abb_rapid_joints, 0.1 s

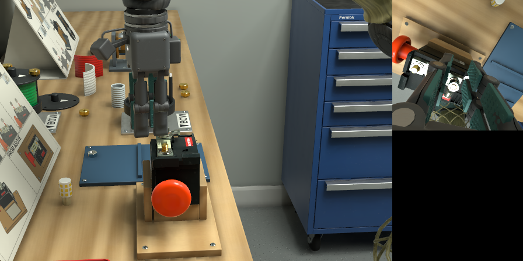R joints 142 8 30 89 -27 -62 49, 789 -51 154, 0 0 -100, -27 -96 0, 25. Torso joints 523. Camera 1192 809 525, -46 -81 -38, -87 49 0
MoveAbsJ [142.2,8.4,29.6,89.1,-26.9,-62.3,49.0], vmax, fine, tool0;
g_MoveTo 25.1;
Set_torso [523.0];

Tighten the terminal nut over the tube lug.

MoveAbsJ [139.1,11.7,35.9,88.5,-33.9,-65.2,26.9], vmax, fine, tool0;
